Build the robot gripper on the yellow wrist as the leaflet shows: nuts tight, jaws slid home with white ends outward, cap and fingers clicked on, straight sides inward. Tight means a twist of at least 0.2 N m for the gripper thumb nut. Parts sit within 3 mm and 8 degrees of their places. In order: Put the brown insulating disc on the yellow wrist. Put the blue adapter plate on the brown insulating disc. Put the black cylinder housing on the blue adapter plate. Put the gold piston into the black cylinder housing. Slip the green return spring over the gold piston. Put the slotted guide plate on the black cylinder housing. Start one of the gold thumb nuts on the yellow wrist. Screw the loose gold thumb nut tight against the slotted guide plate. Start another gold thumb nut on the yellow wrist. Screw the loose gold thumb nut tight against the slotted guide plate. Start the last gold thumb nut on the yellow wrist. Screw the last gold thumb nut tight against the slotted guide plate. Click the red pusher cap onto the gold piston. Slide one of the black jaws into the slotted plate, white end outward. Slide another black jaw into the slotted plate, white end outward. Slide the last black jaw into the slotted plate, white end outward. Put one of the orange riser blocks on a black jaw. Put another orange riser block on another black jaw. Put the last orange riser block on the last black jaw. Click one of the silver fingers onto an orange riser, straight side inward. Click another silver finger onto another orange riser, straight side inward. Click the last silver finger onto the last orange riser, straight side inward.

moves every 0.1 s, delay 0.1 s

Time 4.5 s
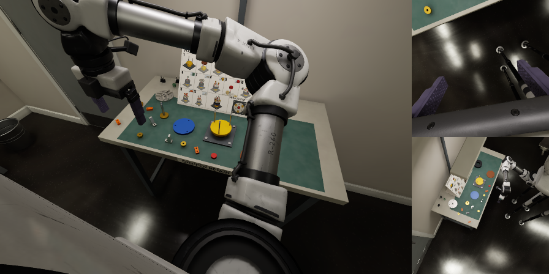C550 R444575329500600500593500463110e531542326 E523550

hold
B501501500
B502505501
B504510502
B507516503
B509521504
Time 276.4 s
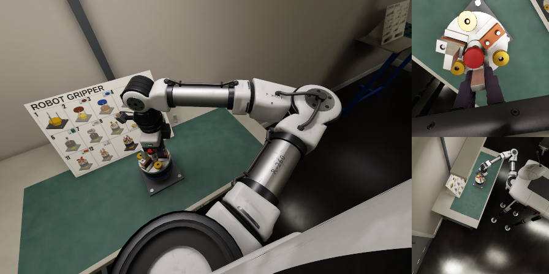C551 R460618327500600500496500600016e550560315 E479551

hold
hold
R499505500
R498500500
R498498500
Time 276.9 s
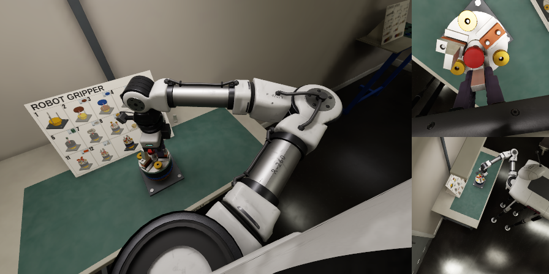C551 R461618327500600500496500600016e550560315 E479551

R499497500
hold
R499497500
hold
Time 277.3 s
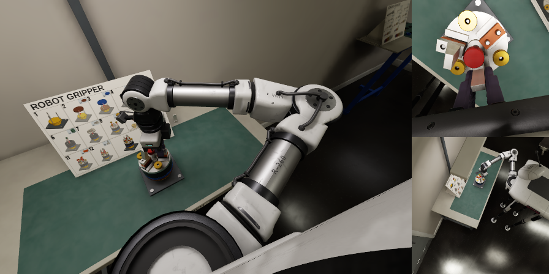C551 R461617327500600500496500600016e550560314 E479551

hold
R498498500500500500510
R498500500
hold
R499498500
R499486501
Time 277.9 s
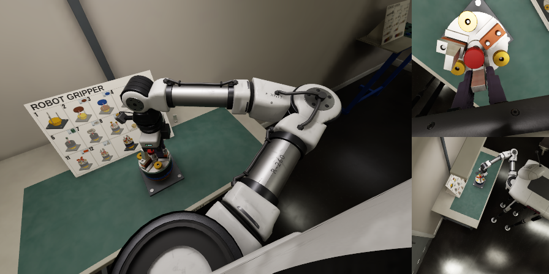C551 R460617327500600500496500600026e550560315 E479551

R500472501e500485496
R501454502500501501500e498478494
R501445506500504501500e497474493
R501457525498514502500e495483498
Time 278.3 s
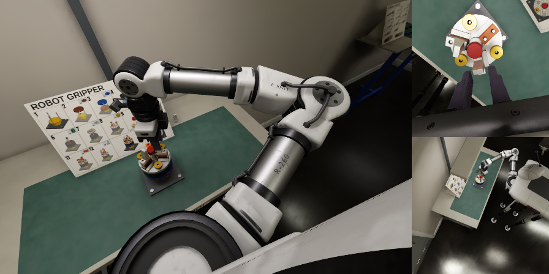C551 R460601328499600500498500600026e550552313 E479551

R501480546495524503521e492493504
R501503560493531504500e489503510
R501515564493533503500e487509514
R501521564493534502500e484512517
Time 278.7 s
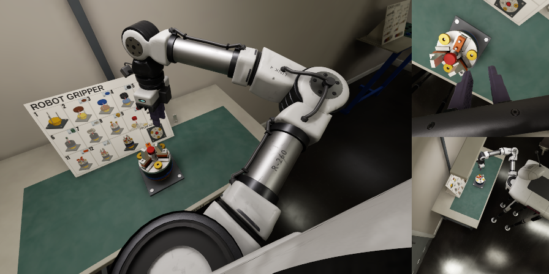C551 R460598349493600493535509593026e546552316 E479551

R501523564492534502500e480513519
R501523565491534502500e475514521
R501523565491534501500e471516522
R501522564491534500500e464515524
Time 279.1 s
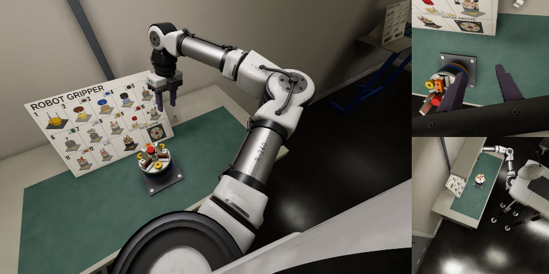C551 R460607375486598484573521565047e536557324 E479551

R501523563490533499500e458518524
R501526559491530498500e453520523
R500530553491527498500e448523521
R500541538494520498500e457525517
